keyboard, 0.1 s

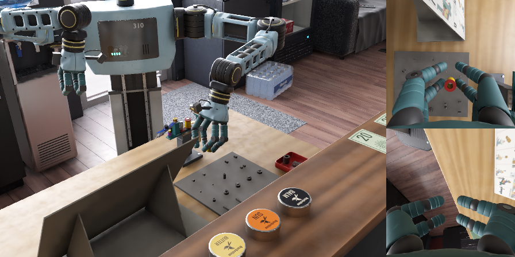R -358 519 1124, -19 98 -8, 40 0 -92, 18, tips 19 -17 109, 19 17 109, -19 17 109, -19 -17 109. L 16 673 1090, -29 92 -28, -68 1 73, 14, tips 19 16 131, 19 -14 130, -19 -17 130, -19 16 131. Base. Camera 1639, -1 49 87, 100 3 0

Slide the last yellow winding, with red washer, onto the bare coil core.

L> a6 r8 w14 x1
